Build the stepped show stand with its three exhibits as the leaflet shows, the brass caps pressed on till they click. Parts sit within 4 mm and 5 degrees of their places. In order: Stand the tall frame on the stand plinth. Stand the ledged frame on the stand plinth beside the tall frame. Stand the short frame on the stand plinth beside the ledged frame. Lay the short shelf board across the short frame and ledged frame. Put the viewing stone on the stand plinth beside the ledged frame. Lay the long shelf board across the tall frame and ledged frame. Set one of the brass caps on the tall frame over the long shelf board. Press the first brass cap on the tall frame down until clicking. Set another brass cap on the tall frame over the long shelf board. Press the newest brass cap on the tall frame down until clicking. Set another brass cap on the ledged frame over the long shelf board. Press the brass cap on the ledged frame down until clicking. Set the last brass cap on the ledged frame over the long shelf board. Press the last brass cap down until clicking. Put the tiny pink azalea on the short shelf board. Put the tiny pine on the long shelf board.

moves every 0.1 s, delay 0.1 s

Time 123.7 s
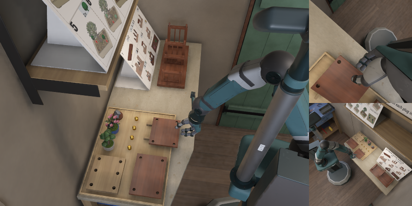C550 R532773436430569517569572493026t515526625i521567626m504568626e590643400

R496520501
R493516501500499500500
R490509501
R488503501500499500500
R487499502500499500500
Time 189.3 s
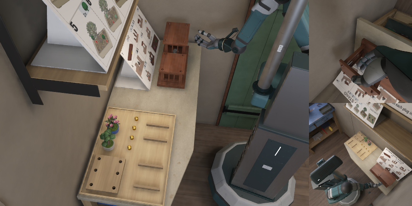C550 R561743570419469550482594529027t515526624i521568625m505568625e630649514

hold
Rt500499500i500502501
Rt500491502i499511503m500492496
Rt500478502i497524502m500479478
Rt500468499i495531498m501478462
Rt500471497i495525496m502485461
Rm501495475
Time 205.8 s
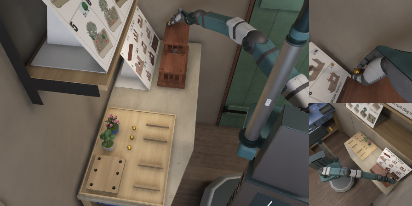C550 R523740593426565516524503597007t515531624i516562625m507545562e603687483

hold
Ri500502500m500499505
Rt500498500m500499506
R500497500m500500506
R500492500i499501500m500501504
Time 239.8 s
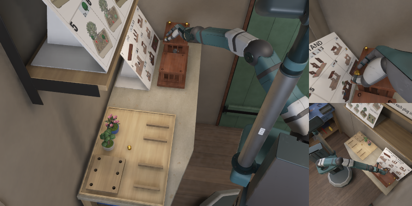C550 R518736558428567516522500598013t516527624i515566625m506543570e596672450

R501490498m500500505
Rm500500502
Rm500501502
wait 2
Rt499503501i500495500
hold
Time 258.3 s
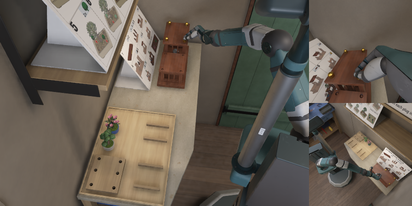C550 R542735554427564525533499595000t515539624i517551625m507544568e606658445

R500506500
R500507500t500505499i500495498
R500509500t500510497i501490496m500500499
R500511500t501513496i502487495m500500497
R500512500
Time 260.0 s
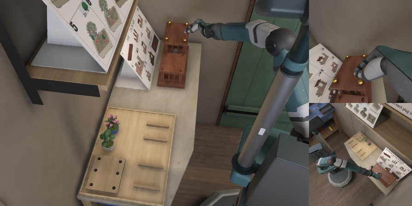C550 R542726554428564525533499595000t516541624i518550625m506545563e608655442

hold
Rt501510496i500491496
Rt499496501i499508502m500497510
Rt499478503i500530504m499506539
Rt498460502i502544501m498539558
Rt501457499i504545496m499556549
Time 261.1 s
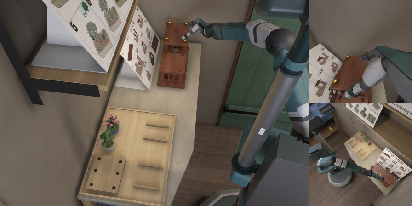C550 R542726554427564525533499595096t515488623i521606624m504606625e608655442

hold
hold
hold
R494493497500499501500t500511502i500491502m500494500
R486486492501498501500t500516502i500483502m500488500
R476482486501497502500t500515501i500485501m500488500
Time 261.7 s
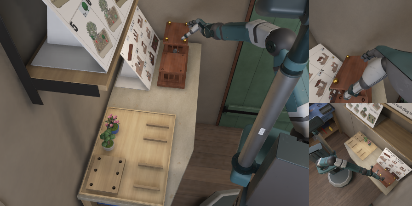C550 R541725553427564525532500595096t515490624i521604624m504605625e608654442

R468486482501496503500i500491500m500488500
R461498479501495504500t500503500i500499500m500498500
R458512477501495504500t500518499i500489500m500493500
R459524478501495504500t500505500i500498500m500498500
R462531480501495504500t500514499i500491500m500493500
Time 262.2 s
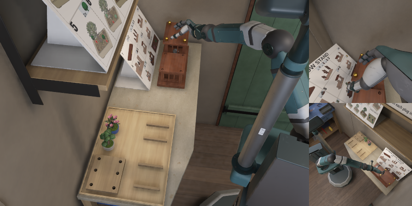C550 R524722544422559520525499597066t515508625i521587626m505591625e602654438

R467537482501496504500t500491500i500505500m499500500
R472541484500496503500
R477542487500497503500m500502500
R482539489
R488531492500498502500
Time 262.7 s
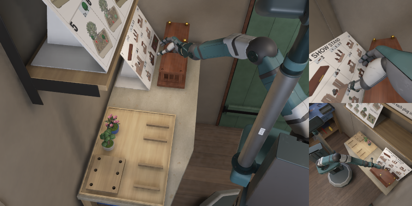C550 R508741535417554515518500598066t515507625i521587626m504588625e593664442

R492521495
R496511497
hold
R500500500
hold
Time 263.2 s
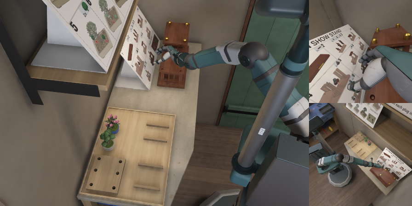C550 R504751532416553513516500599067t515506625i521588626m504588625e589670444

hold
B495500500
B485500501
B473500502
B463500503
B454500504
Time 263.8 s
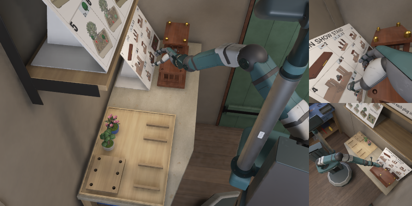C550 R502751527416553513516500599067t515506625i521588626m504588625e586670438

R501500500 B446500504
B439500504
B434500505
B431500506
B430499506
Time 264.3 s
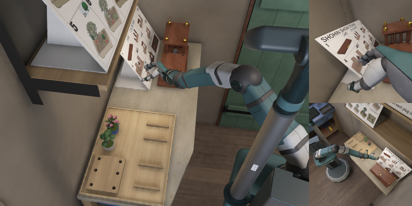C550 R489751499416553512514500599067t515506625i521588626m504588625e575670411

B430499505
B432500504
B436500502
B442500504
B450500504
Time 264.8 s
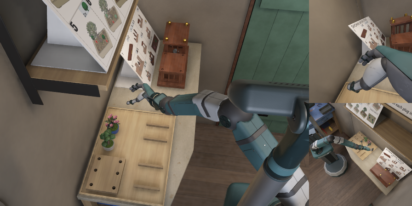C550 R472751460416553511513500599067t515506625i521588626m504588625e559670372

B458500503
B468500503
B479500502
B490500501
hold
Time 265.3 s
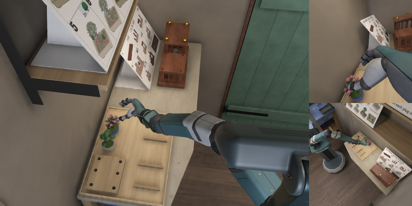C550 R465750443416553510512500599067t515506625i521588626m504588625e553670358

hold
hold
hold
R501509500
R501520500
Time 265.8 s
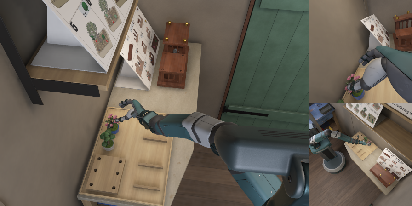C550 R464751442416553510512500599067t515506625i521588626m504588625e553670357

R501532500
R501539499
R501542499
R501539500
R501532500
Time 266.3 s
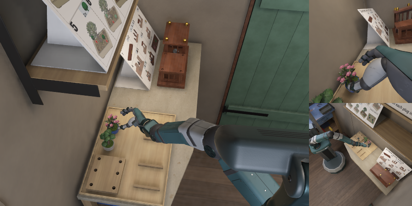C550 R465767442416553510512500599067t515506625i521588626m504588625e550680361

R502522500
R502511500
R501504500
hold
hold
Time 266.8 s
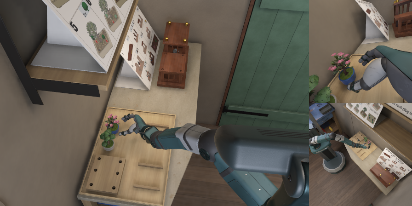C550 R465777442416553510512500599067t515506625i521588626m504588625e548688363

R493502501
R486506502500499500500
R482509502500498500500
R482509502501498500500
R483508502500498500500
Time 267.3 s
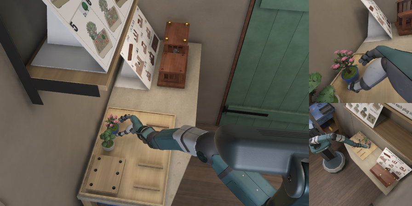C550 R460779443416553508510500599067t515506625i521588626m504588625e546692363

R485507502
R491505501500499500500
R497502500
hold
hold
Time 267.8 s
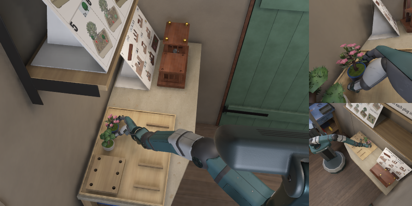C550 R454783443416553507508500600067t515506625i521588626m504588625e544699363

Rt500504500i500498500m500495500
hold
Ri500497500m500495500
Rt500503500i500497500m500495500
Rt500504500i500497500m500495500
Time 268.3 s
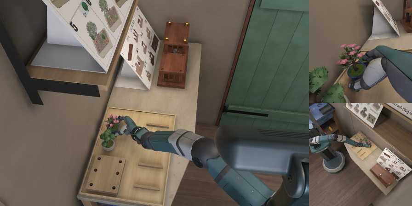C550 R454782443416553507508500600060t515509625i521585626m504583625e544699363

Ri500497500m500495500
Rt500504500i500496500m500495500
Rt500504500m500498500
Rt500504500i500496500m500500499
Rt500499500i500495500m500501500
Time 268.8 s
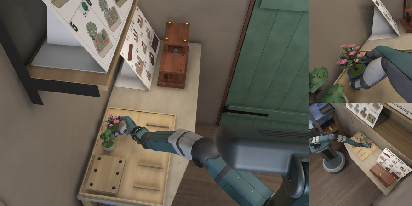C550 R454782443416553507508500600051t515513625i521580626m504578626e544699363

Ri500494500
Rt500502500i500499500m500499500
Rt500508499i500498499m500498499
Rt500512499i500496499m500496499
Rt500512499i500494499
Ri500493499m500496500
Ri500492499
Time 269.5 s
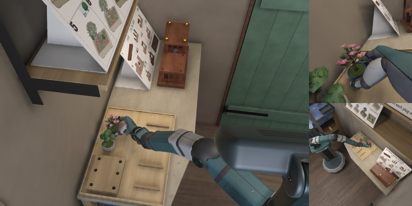C550 R454783443416553507508500600048t515515625i521578625m504578625e544699363

hold
Rm500496499
R500498500
R501489500
R504479497
R514472489t502512498i500493499
R525471480500501500500
R533471473
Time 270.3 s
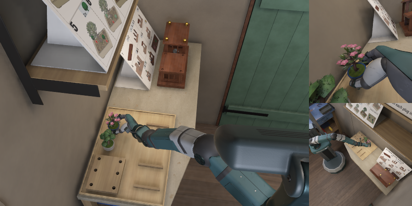C550 R456776442416553507508500600048t515515625i521577625m504578625e545691362

R535472469
R535473467
R532473465500500500500
R528474461
R524475457500498500500
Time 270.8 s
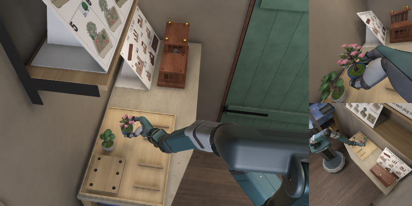C550 R475761427416553509510499600047t515515624i521577625m504578625e554666355

R518479456500497500500
R512482459499497500500
R507487466499497500500
R503492474500497499500
R500496485
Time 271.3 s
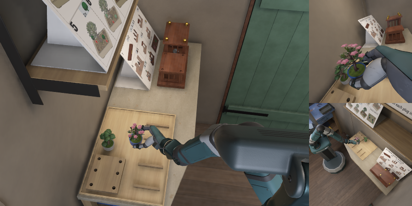C550 R484751407415553505506500600047t515515624i521577625m504578625e561651343

R499498495500499500500
hold
R499500499
hold
hold
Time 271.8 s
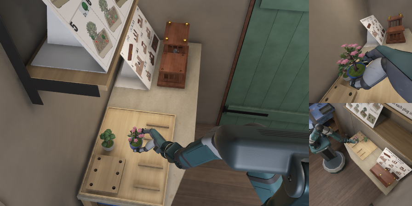C550 R484750403415553504504500600047t515515624i521577625m504578625e562649341

hold
R500500499
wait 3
B502500500
B507500500
B516500500
B525500499
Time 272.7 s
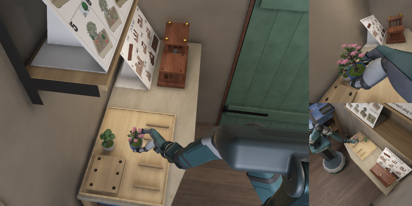C550 R485750404415553504504500600047t515515624i521577625m504578625e563649344

B534500498
B541500497
B548500497
B554500497
B561500497
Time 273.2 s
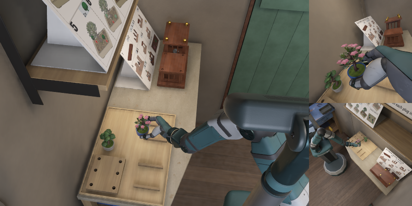C550 R491750422415553504504500600047t515515624i521577625m504578625e568649360

B566500497
B569500496
B571500496
B573500496
B574500496
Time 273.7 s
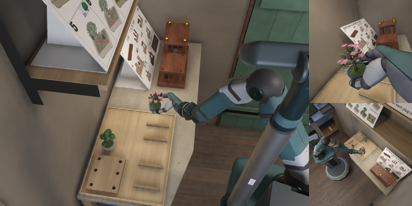C550 R505750455415553505506500600047t515515624i521577625m504578625e581649392

B574499496
B572500496
B569500498
B565500498
B562500497
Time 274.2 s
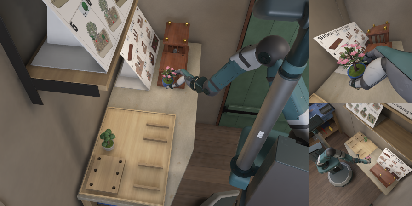C550 R520750492415553506507500600047t515515624i521577625m504578625e595649428

B556500497
R500499499 B549500497
B541500498
B534500498
B526500498
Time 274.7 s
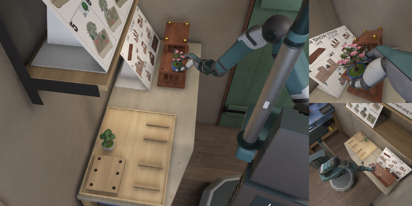C550 R531750519415553506508500600047t515515624i521577625m504578625e606649454

B518500499
hold
hold
hold
hold
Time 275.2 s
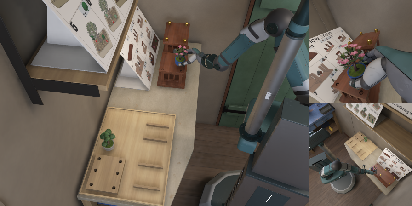C550 R535750526416553507508500600047t515515624i521577625m504578625e609649461

hold
R495499506
R488498511
R483500517
R483502519
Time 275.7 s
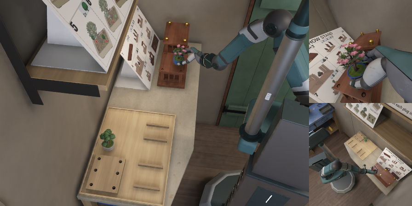C550 R532750528416553507508500600047t515515624i521577625m504578625e608650462

R488507514
R494510507500500500500
R500508502
hold
hold
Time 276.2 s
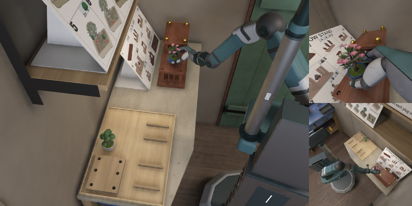C550 R527753534416553507508500600047t515515624i521577625m504578625e605655466

hold
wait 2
R501499501
hold
R501500501500500500500
Rt502511499i499493499m500495499
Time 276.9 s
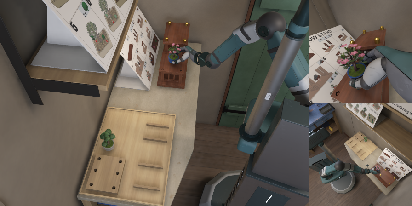C550 R527753534416553507508500600047t515515624i521577625m504578625e605655466

hold
hold
R500502499
R499505499500499499500
R499506499
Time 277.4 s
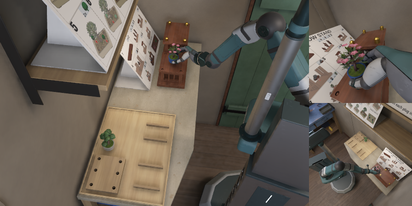C550 R527754534416553507508500600047t516515624i520577625m504577625e605655466

R500505500
R501503500
hold
hold
R500500500t500509499i500495499m500497499
Rt500503500i500498500m500499500
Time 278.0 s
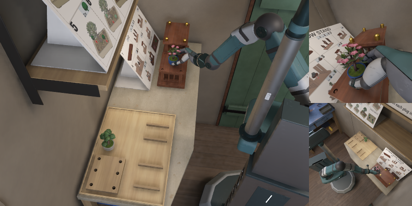C550 R527756534416554507508500600047t516515624i520577625m504577625e604657467

Rt500499500i500501500m500501500
Rt500497500i500503500m500503500
Rt500495500i500505500m500505500
Rt500490500i500510500m500510500
Rt500493500i501508500
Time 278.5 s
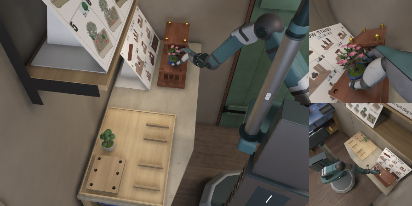C550 R527756534416554507507500600056t516510625i520582625m504581625e604657467

Rt499496500
Rt499500500
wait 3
R502499499
R509496499500501500500
R516491499500502500500
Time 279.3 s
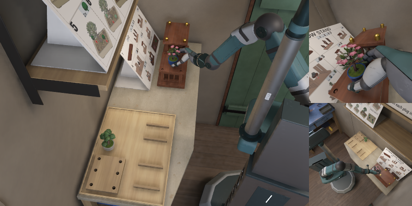C550 R527756534416554507508500600068t515505625i521588625m504588625e604657467

R523488497500503500500
R526489494500503500500
R529491486
R530494476500502500500
R526497466500500501500
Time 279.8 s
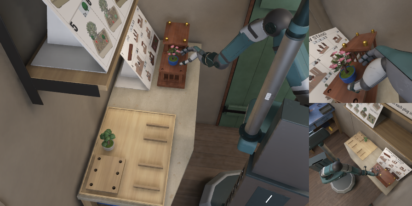C550 R540751530417554510512500599068t515505625i521588625m504588625e612648462

R518499460500498501500
R500500462500495500500
R484500468499493500500
R478500476499494500500
R482500484500495500500
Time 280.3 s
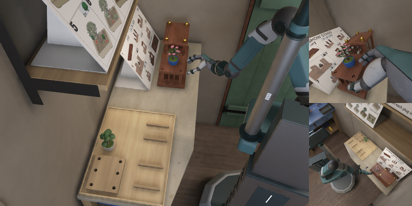C550 R544750514416553506507500600068t515505625i521588625m504588625e613644457

R490499491
hold
hold
hold
R499500499
B496500500
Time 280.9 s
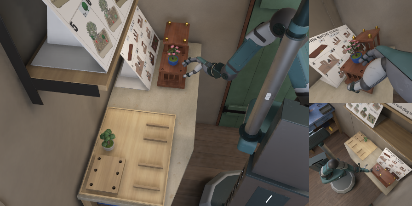C550 R539750509415553502502500600068t515505625i521588625m504588625e611644455

R500500499500500500500 B488500500
R500500499 B478500501
B468500502
B460500503
B452500503
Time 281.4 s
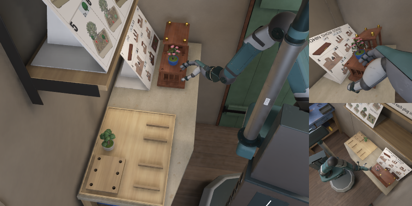C550 R536750502415553501502500600068t515505625i521588625m504588625e608645448

B446500503
B439500503
B435500504
B431500504
B429500504
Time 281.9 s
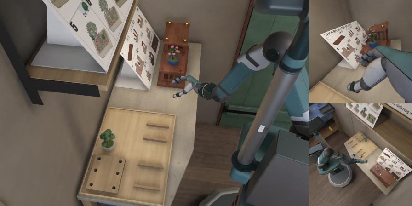C550 R524750474415553501501500600068t515505625i521588625m504588625e597645420

B428499504
B428499505
B428500503
B431500501
B435500503
